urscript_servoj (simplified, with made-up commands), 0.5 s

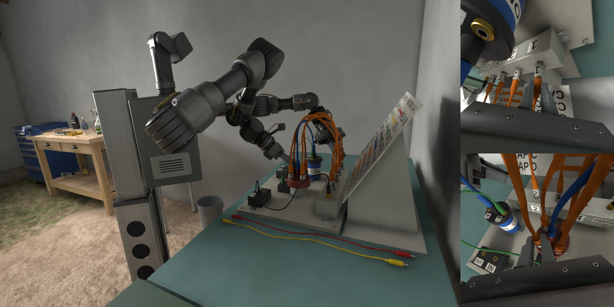R joints 121 -20 -123 123 -77 -20 62, 486 -32 928, 71 -13 -70, -18 -98 0, 14. L joints 87 4 -81 37 -64 27 42, 698 -20 929, 6 -71 -70, 100 8 1, 14. Torso joints 662. Base. Camera 125 -897 1237, 13 96 -26, 98 -16 -9
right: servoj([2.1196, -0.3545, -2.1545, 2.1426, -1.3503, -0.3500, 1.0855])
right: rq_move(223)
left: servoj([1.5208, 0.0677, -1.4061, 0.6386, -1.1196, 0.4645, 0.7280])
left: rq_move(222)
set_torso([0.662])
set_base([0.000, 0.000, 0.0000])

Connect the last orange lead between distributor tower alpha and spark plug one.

right: servoj([2.0895, -0.3536, -2.1735, 2.1253, -1.3372, -0.3654, 1.0699])
right: rq_move(255)
left: servoj([1.5138, 0.0398, -1.4452, 0.5806, -1.1081, 0.4999, 0.7093])
left: rq_move(255)
set_torso([0.660])
set_base([0.000, 0.000, 0.0004])
